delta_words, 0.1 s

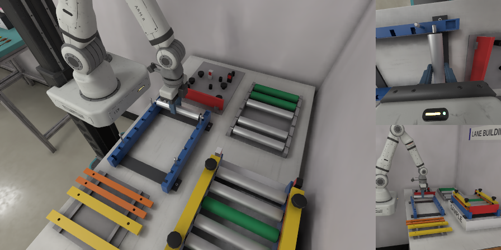R -62 572 552, -1 100 0, 46 0 89, 29. Base. Camera 1501, -2 78 63, 100 3 0

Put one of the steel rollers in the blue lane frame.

R down 1 close 28 B500500500
